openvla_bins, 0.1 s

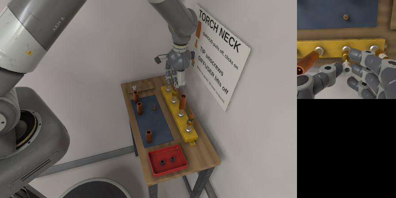R 128 -78 873, 3 69 73, -18 -71 68, 13, tips 0 -18 175, 30 12 177, 0 18 179, -30 13 177. Base. Camera 1611, -3 -69 -73

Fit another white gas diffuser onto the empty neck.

128 129 130 128 128 128 0 128 128 128 128 128 128 128 128 128 128 128 128 128 128 128
